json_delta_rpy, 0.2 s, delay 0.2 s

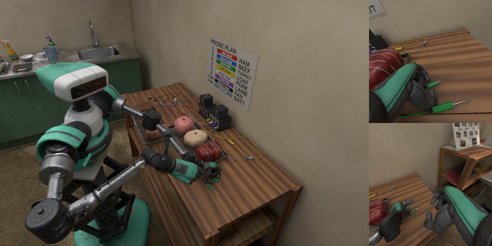R 539 -215 241, 18 56 -81, 94 -35 -3, 11, tips 17 28 106, 17 66 108, 6 44 74, -10 40 66, -21 39 60. L 664 -54 -2, 33 -24 -91, -68 -73 -5, 12, tips 17 -28 107, 17 -66 108, 6 -43 74, -10 -40 66, -22 -39 59. Base. Camera 535 -826 905, -3 82 -57, 100 4 0

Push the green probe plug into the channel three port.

{"left": {"grip": 0.09, "thumb": {"thumb_x": 0.4, "thumb_y": -3.3, "thumb_z": -0.5}, "index": {"index_x": 1.2, "index_y": 2.8, "index_z": 0.1}}}
